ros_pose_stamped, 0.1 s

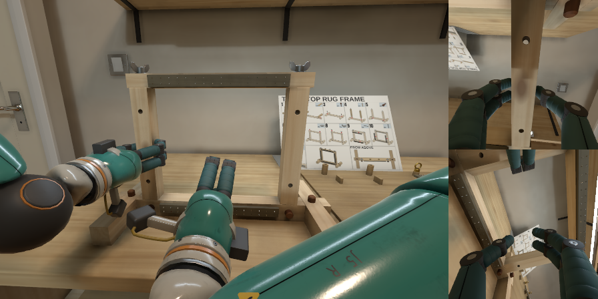R 494 10 129, 99 -9 6, -7 -17 98, 29, tips 0 -24 145, 12 22 146, -12 22 146. L 602 165 158, 99 -12 1, 12 99 1, 32, tips 0 25 145, 12 -24 147, -12 -24 147. Base. Head 0 15. Camera 201 0 266, 96 0 -27, 0 -100 0
right_pose: {position: {x: 0.4942, y: 0.0099, z: 0.1293}, orientation: {x: 0.547, y: 0.416, z: 0.536, w: 0.491}}
right_gripper: {position: 0.0291}
right_thumb: {thumb_x: 0.0000, thumb_y: -0.0238, thumb_z: 0.1451}
right_index: {index_x: 0.0115, index_y: 0.0225, index_z: 0.1464}
right_middle: {middle_x: -0.0115, middle_y: 0.0223, middle_z: 0.1463}
left_pose: {position: {x: 0.6016, y: 0.1647, z: 0.1585}, orientation: {x: 0.043, y: 0.704, z: -0.040, w: 0.708}}
left_gripper: {position: 0.0321}
left_thumb: {thumb_x: 0.0000, thumb_y: 0.0252, thumb_z: 0.1449}
left_index: {index_x: 0.0115, index_y: -0.0240, index_z: 0.1466}
left_middle: {middle_x: -0.0115, middle_y: -0.0239, middle_z: 0.1468}
base: {forward: 0.0000, left: 0.0000, turn_left: 0.000}
head: {pan: 0.000, tilt: 0.269}

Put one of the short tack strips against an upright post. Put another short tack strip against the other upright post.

right_pose: {position: {x: 0.4944, y: 0.0100, z: 0.1297}, orientation: {x: 0.547, y: 0.415, z: 0.537, w: 0.491}}
right_gripper: {position: 0.0337}
right_thumb: {thumb_x: 0.0000, thumb_y: -0.0262, thumb_z: 0.1448}
right_index: {index_x: 0.0115, index_y: 0.0252, index_z: 0.1464}
right_middle: {middle_x: -0.0115, middle_y: 0.0251, middle_z: 0.1461}
left_pose: {position: {x: 0.6016, y: 0.1650, z: 0.1578}, orientation: {x: 0.044, y: 0.704, z: -0.039, w: 0.707}}
left_gripper: {position: 0.0362}
left_thumb: {thumb_x: 0.0000, thumb_y: 0.0272, thumb_z: 0.1449}
left_index: {index_x: 0.0115, index_y: -0.0270, index_z: 0.1466}
left_middle: {middle_x: -0.0115, middle_y: -0.0269, middle_z: 0.1468}
base: {forward: 0.0000, left: -0.0001, turn_left: 0.000}
head: {pan: -0.002, tilt: 0.269}
